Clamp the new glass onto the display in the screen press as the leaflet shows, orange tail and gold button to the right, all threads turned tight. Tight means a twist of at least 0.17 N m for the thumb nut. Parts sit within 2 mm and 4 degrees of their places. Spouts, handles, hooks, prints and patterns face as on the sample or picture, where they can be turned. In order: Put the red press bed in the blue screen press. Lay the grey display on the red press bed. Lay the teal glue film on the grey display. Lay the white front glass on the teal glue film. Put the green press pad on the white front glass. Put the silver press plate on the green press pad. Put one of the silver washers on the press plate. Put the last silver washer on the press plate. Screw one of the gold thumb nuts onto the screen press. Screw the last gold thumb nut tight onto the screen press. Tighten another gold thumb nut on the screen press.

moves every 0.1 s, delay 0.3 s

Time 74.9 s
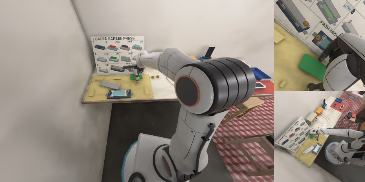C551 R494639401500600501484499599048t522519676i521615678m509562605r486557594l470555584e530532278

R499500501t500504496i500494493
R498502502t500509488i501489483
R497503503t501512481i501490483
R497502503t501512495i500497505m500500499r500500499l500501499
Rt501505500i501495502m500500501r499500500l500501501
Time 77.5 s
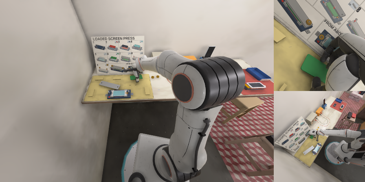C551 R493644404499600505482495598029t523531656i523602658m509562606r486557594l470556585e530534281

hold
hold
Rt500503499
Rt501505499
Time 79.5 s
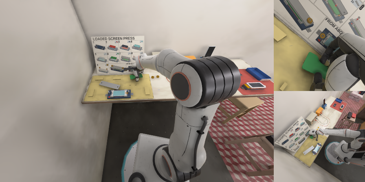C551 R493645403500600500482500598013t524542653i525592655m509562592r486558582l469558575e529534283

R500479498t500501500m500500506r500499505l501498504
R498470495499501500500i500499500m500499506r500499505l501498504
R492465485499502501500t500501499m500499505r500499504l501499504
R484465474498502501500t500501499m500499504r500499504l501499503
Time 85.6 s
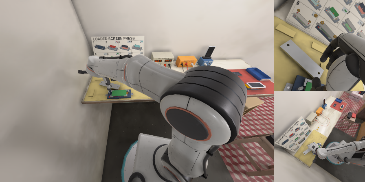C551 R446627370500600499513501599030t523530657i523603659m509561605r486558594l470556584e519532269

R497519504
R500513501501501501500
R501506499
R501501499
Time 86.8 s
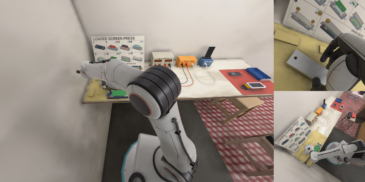C551 R437640379500600500530500595030t523530657i523603659m509561605r486558594l470556584e505540281

R500503500
R500501500
hold
R501499499
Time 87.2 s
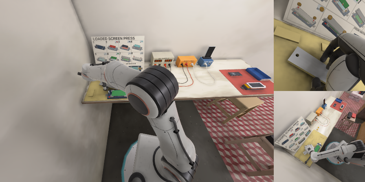C551 R438644379500600500531500595030t523530657i523603659m509561605r486558594l470556584e504541282

Rt501503497i501497497
R501499499t501508497i501492497
R501500499t500504500i500497500
Rt500507499i501493499m500500498r500500498l501500498
Rt501516496i502485495m500500495r500500496l501500496
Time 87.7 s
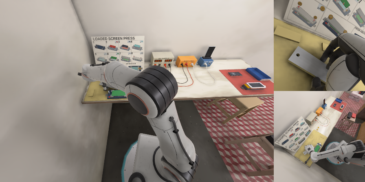C551 R437645379500600500531500595028t523532656i523601657m509561605r486558594l470556584e503541282

Rt502522493i504478491r500500496
Rm500500495r500500496l501501496
Rt503523491i504478490m500500496r500500496l501501496
Rm500500496r500500496
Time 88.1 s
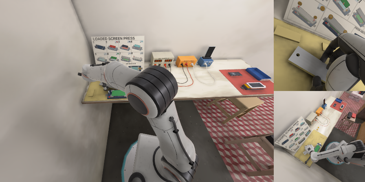C551 R437645379500600500531500595025t523534656i523600657m509561602r486558591l470556582e503541282

Rm500500496r500501496l500501497
R501495500m500500496r499501496l500501497
R501490500m500500496r499501496l500501497
R501479499500498500500m500501496r499501496l500501497
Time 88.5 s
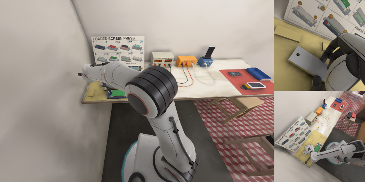C551 R437645379500600500531500595024t523534655i523599657m509562597r486557587l470557578e503541282

R501470499500496500500
R502457498500494500500m500502497r500502498l500501498
R505452494500492500500
R514454486501491500500
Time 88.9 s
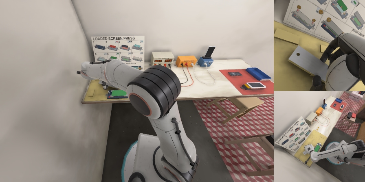C551 R438639379500600500529500596025t523534655i523599657m509562591r486559581l469558573e505540281

R524463477500491500500r500502499
R532478469500491500500
R536491464500491500500
R536506464500491500500
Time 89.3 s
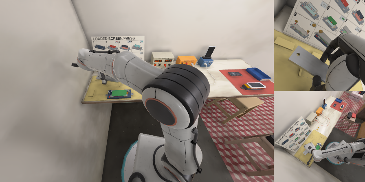C551 R442620375500600501517499599025t523535655i523599657m509564589r486560580l469559572e513535274

R532515468499492500500
R521523479499493499500
R511526489499494499500
R505522496
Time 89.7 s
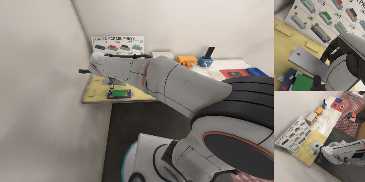C551 R456619360499600502503498600025t523535655i523599657m509564589r486561579l469559572e530528258

R502514499
R501506499
hold
hold
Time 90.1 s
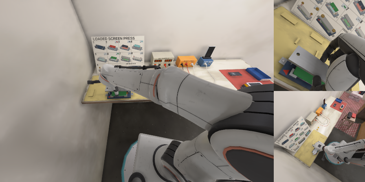C551 R460629356500600501496499600025t523535655i523599657m509564589r486561579l469559572e535528254

hold
R500499500
R500501500501500499500
R501503500501499498500
R501504499501499498500
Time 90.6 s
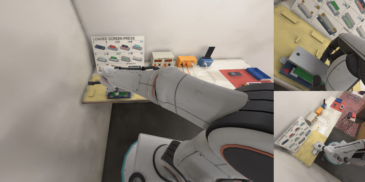C551 R460630356500600501496499600025t523535655i523599657m509564589r486561579l469559572e535528254

R501504500
R501503500
R501503501
R501502501
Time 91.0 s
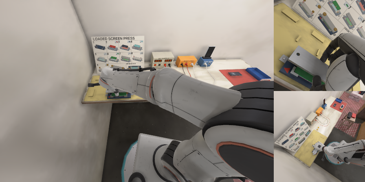C551 R460632356503600502495498600025t523535655i523599657m509564589r486561579l469559572e534528255

R501502500
R501502499
R501503499
R501503500
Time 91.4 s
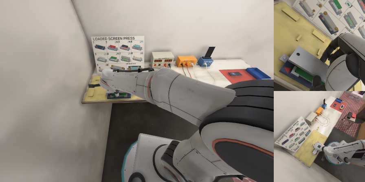C551 R460634356503600502495498600025t523534655i523599657m509564589r486561579l469559572e533528256

R501503500
R501503499
R501504499
R501504500
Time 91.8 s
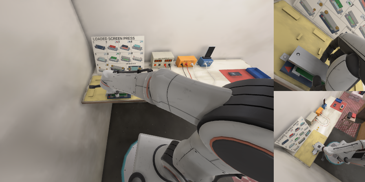C551 R461636356503600502495498600025t523534655i523599657m509564589r486561579l469559572e532528257

R501503500
R501503500
R500503499
R501504499
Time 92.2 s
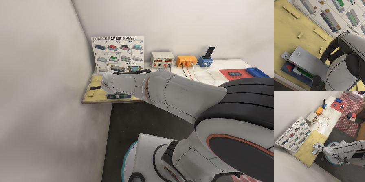C551 R461638356503600502495498600025t523534655i523599657m509564589r486561579l469559572e532528257

R501506500
R501499500
R501498499
hold
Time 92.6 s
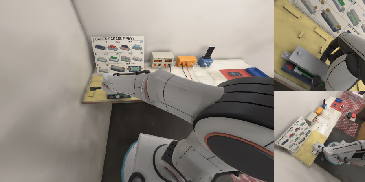C551 R460639356502600502495498600025t523535654i524599656m509564589r486561579l469559572e531528258

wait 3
R501499500
R501498501
hold
R500498500
R500499499
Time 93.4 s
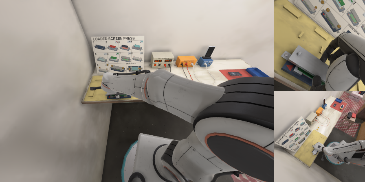C551 R460639356503600502495498600025t523534655i524599656m509564589r486561579l469559572e531528258

hold
R501499498
hold
R502498500
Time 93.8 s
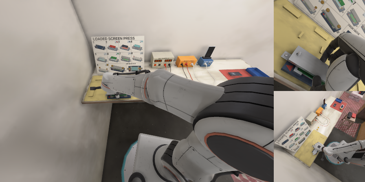C551 R460639356503600502495498600026t523534655i524599656m509564589r486561579l469559572e531528258

hold
R501499501
hold
hold
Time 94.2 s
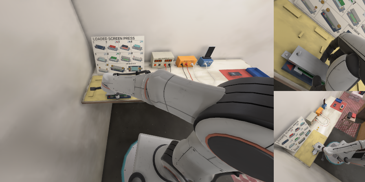C551 R461639356503600502495498600026t523534655i524599656m509564589r486561579l469559572e531528257

R500499499
hold
hold
hold
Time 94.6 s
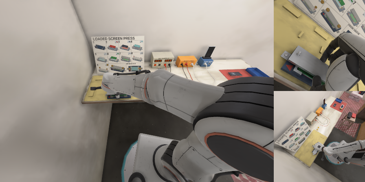C551 R461639356503600502495498600026t523534655i524599656m509564589r486561579l469559572e531528258

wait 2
R501500499500501500500
R501501499
R501502500
R501503500
hold
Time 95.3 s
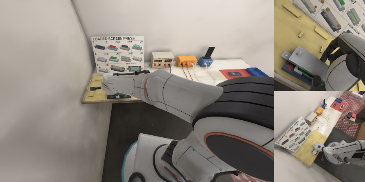C551 R461640356503600502496498600026t523534655i524599656m509564589r486561579l469559572e531528258

R501501499
hold
hold
Rt501511497i502489496
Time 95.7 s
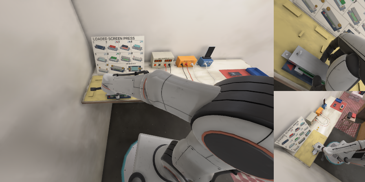C551 R460640356503600502496498600025t523534654i524599656m509564589r486561579l469559572e531528258

Rt500499500i500499500
R501500500i500501500
R501498500t500498500
R502496499t500498502i500501500
R501492499t498498503i500501502
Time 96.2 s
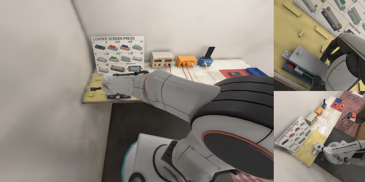C551 R460641356503600502496498600026t523534654i524600657m509564589r486561579l469559572e530528258

R501489499t498498505i499502504
R501488500t499499503m500499504r500499502l500499502
R501492500t501500501m500498509r500500505l501497507
Rt501500500m500497511r500499507l500498505
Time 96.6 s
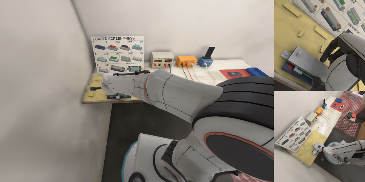C551 R461639356503600502496498600030t523531656i523602657m509564589r486561579l469559572e531528258

Rm500499510r500495507l501497505
Rm500500507r500496506l501499506
R501498499t501503496i501498496m500501505r500498507l501499507
R502490500t502509496i502492496
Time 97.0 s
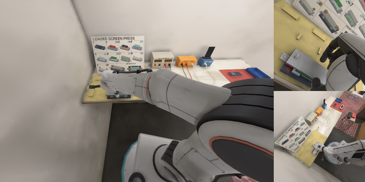C551 R461636356503600502496498600031t522530659i522603661m509561597r486561584l469556577e532528257

R506482500t502511497i502489497
R519480502t501509499i501490499
R533481504
R545488506i500496500
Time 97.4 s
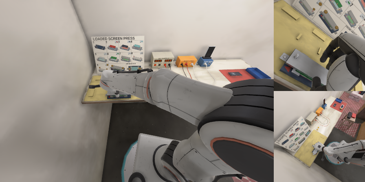C551 R461634356503600502496498600026t523533656i523600658m509562605r486557593l470555584e533528256

R551495506499500501500
R554499507t500501500
R555499507t500499499i500498499
R554499507t500502499i501495498m500500498r500500498l500501498
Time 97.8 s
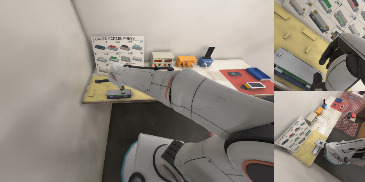C551 R471627358502600502496498600013t524542655i524591657m509562605r486557593l470555585e540528249

R554499507500500499500t500499500i500499500m500500501r500500501l501500500
R554500507t500502500i500501500m500500501r500500501
R555500507l500500501
R554500506500500500500t500501500
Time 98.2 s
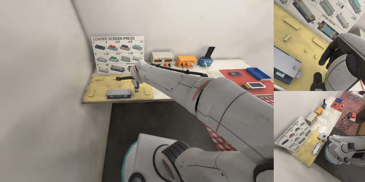C551 R494627361501600501496499600011t524542654i525589657m509562605r486557593l470555585e544528239

R554500506
R552508507
R547517506
R533525504
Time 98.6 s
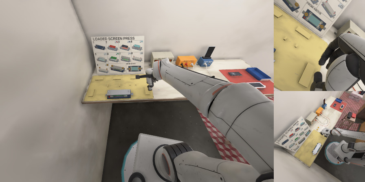C551 R520627364499600500495500600010t524544654i525589656m509562606r486557594l470555585e541529234

R517529502
R507526500
R502519500500500499500
R500510499
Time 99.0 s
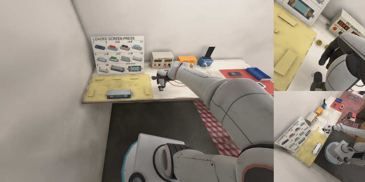C551 R539633367499600500496499600010t524544654i525589656m509562606r486557594l469556585e537528239

hold
hold
hold
hold
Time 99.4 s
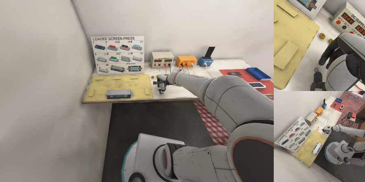C551 R541642367500600500495500600010t524544654i525589656m509562606r486557594l469556585e538528244

hold
hold
R500500500
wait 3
R500502503
R500505505
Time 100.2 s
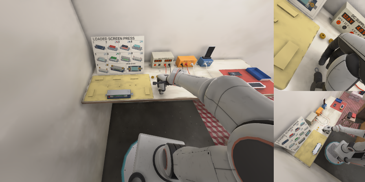C551 R541642367500600500496500600010t524544654i525589656m509562606r486557594l469556585e538528244

R500506504
R500505501
R501505499
R501504499
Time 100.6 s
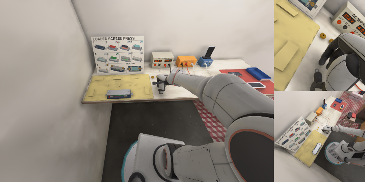C551 R541644368500600500496500600010t524544654i525589656m509562606r486557594l469556585e538528246

hold
R500500500
hold
hold
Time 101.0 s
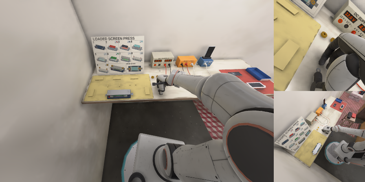C551 R541646368500600500496500600010t524544654i525589656m509562606r486557594l469556585e538528248

R500501499t500503500i500498500
R500502499t500505500i500495500
hold
Rt500503500i500496500
Rt500502501i500496501
Ri500496501
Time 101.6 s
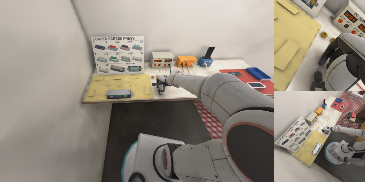C551 R541646369500600500496500600008t524545654i525588656m509562606r486557594l469556585e538528248

Rt500503500i500496501
Rt500504499i500495500
Rt500504499i501495500
Rt500500499i500499500
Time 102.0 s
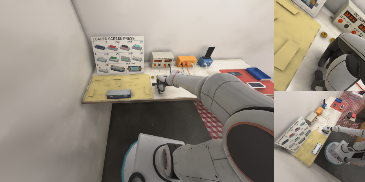C551 R541646369500600501496499600001t524550655i526583656m509561605r486557594l469556585e538528248

Rt501502498i501498498m500500498r500500498l501500498
R501498498t501503498m500499495r500500496l501501496
R501492499i500497499r500500496
R500481500t500504499m500500495r500500496l501501496
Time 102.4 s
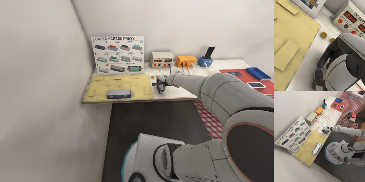C551 R541646369500600501496499600000t524551655i526580657m509561605r486557594l469556585e538528248

R498471499m500500495r500500496l500501497
R490461497r500500496l500501497
R480458495m500500496r500501496l500501497
R465468492
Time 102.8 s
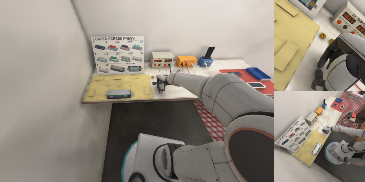C551 R541644368500600500496500600000t525551654i526580656m509561601r486557590l470556581e538528246

R453483489m500501497r499501497l500501498
R446493488
R445498488m500502498r499502498l500500499
R445501488
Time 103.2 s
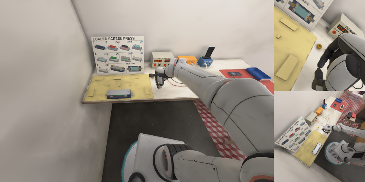C551 R532627367500600501496499600000t524551655i526580657m509561595r486558585l470558577e538529236

R445501488
R446501488
R448503488
R457506490
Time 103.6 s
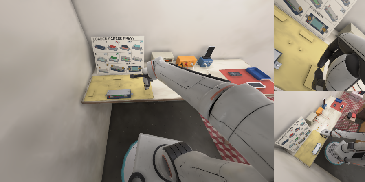C551 R511625362501600501496499600000t524551655i526580657m509563593r486559583l469558575e544529234

R468511493
R483513496
R493512498
R499507499
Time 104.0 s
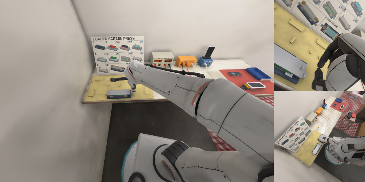C551 R487626357502600501496499600000t524551655i526580657m509563592r486560582l469558575e545528241

hold
hold
R501500499500500501500
hold
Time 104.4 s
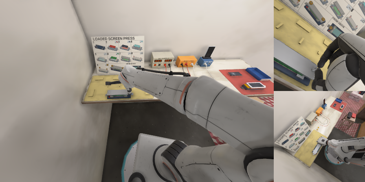C551 R482631356501600500495500600000t524551655i526580657m509563592r486560582l469558575e543528245

R500500500
R498500501
R496501502
R496502501
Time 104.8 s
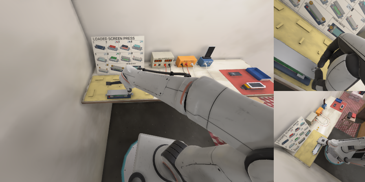C551 R482631356500600500495500600000t524551655i526580657m509563592r486560582l469558575e543528244

R497503501
R499503501
R500503501
R501502500
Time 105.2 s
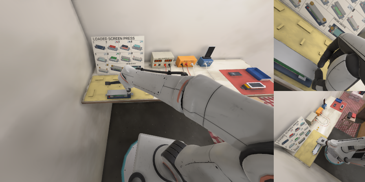C551 R480632357500600500496500600000t524551655i526580657m509563592r486560582l469558575e542528246

R502502501
R502502501
R501502500
R501502499
